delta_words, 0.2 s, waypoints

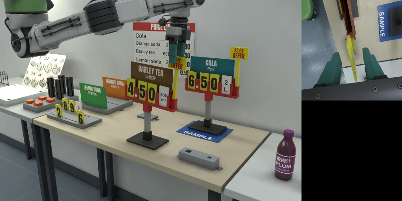R 96 181 1118, -5 100 3, 61 0 79, 44. Base. Camera 1389, -1 30 96, 100 2 0

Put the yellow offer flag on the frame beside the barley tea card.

R up 19 away 1 B500500500
